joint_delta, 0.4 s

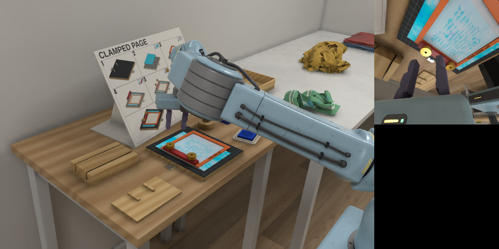R joints -32 71 -77 87 44 97 139, 645 -36 893, 3 7 -100, -64 -77 -7, 32. Torso joints 495. Camera 44 682 1383, 56 -69 -46, -76 -65 5

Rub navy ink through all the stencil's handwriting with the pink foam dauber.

R682392657409411494061500
